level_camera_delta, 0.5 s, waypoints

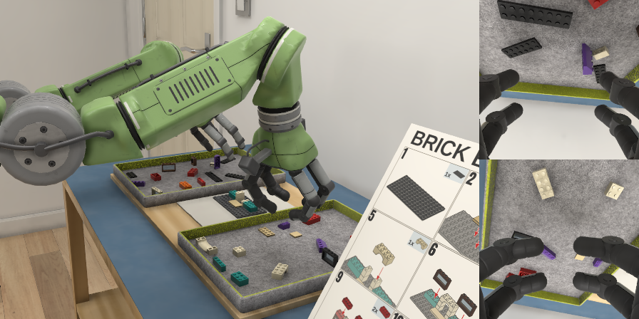R 82 324 753, 15 97 19, -79 0 62, 24, tips 18 -20 131, 18 20 130, -18 20 130, -18 -20 131. L -32 345 1178, 50 81 31, -56 3 83, 74, tips 19 45 147, 18 -45 147, -18 -45 147, -18 45 147. Base. Camera 425, 0 31 95, 100 -1 0

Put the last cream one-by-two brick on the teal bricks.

R500500500500500500501t500500499i500501500m500500500r500500500 L497499510498530518476t500486485i500514484m500514484r500486484 B500500500
